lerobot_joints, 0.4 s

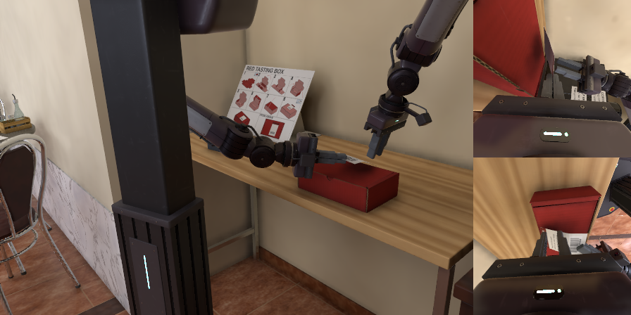R joints 24 78 -64 104 -41 -6 33, 358 -332 126, 14 28 -95, -94 34 -4, 20. L joints 3 0 -74 60 17 19 -80, 308 -259 114, 52 -84 -14, 7 -12 99, 0. Torso joints 931. Base. Camera -666 -568 481, 79 52 -33, 53 -85 -6
{"right_j1.pos": 23.5, "right_j2.pos": 78.1, "right_j3.pos": -63.8, "right_j4.pos": 103.8, "right_j5.pos": -41.0, "right_j6.pos": -5.9, "right_j7.pos": 32.7, "right_grip.pos": 18, "left_j1.pos": 2.6, "left_j2.pos": -0.5, "left_j3.pos": -74.5, "left_j4.pos": 60.0, "left_j5.pos": 16.7, "left_j6.pos": 19.3, "left_j7.pos": -79.6, "left_grip.pos": 0, "t1.pos": 931.4, "forward.pos": 0.0, "left.pos": 0.0, "turn_left.pos": 0.0}

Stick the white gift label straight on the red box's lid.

{"right_j1.pos": 27.0, "right_j2.pos": 69.4, "right_j3.pos": -68.6, "right_j4.pos": 98.8, "right_j5.pos": -40.2, "right_j6.pos": -10.0, "right_j7.pos": 32.2, "right_grip.pos": 18, "left_j1.pos": 2.2, "left_j2.pos": -3.6, "left_j3.pos": -74.1, "left_j4.pos": 51.7, "left_j5.pos": 17.3, "left_j6.pos": 24.7, "left_j7.pos": -79.2, "left_grip.pos": 0, "t1.pos": 931.6, "forward.pos": 0.0, "left.pos": 0.0, "turn_left.pos": 0.0}
